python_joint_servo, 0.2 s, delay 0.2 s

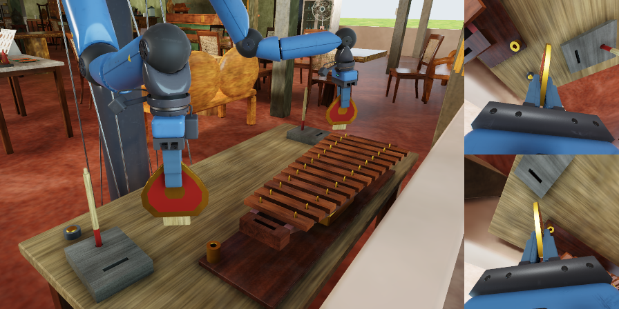R joints 13 19 89 0 -108 -57, 535 -321 225, 0 0 -100, -69 72 0, 12. L joints 32 24 76 -3 -92 18, 520 507 195, 8 11 -99, -77 64 1, 12. Torso joints 811. Base. Camera 953 -673 503, -58 71 -40, 78 63 1
right.servo_j([0.225, 0.332, 1.555, -0.004, -1.887, -0.989])
right.gripper.move(0.012)
left.servo_j([0.565, 0.415, 1.328, -0.047, -1.614, 0.309])
left.gripper.move(0.012)
torso.move(0.811)
base.move(0.000, 0.000, 0.000)

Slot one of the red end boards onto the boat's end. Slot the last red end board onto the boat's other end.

right.servo_j([0.117, 0.457, 1.381, -0.001, -1.838, -0.576])
right.gripper.move(0.000)
left.servo_j([0.466, 0.472, 1.312, -0.012, -1.635, 0.114])
left.gripper.move(0.000)
